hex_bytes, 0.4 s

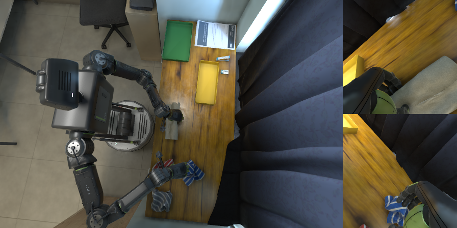R 36 1021 -99, -1 100 0, 98 1 18, 46, tips 15 16 124, 21 77 125, 4 77 125, -13 78 122, -28 79 109. L 17 1149 189, -12 99 2, -99 -12 6, 30, tips 15 -28 123, 21 -72 125, 4 -74 124, -13 -71 122, -28 -73 109. Base. Camera 1922, 0 98 20, 100 0 0

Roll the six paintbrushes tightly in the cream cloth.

80080080080080080085A800800800800800800800800800800800800800800800800800800800800800E1D7FF7F280280182B8068008137FF8008288007FF819800800800800
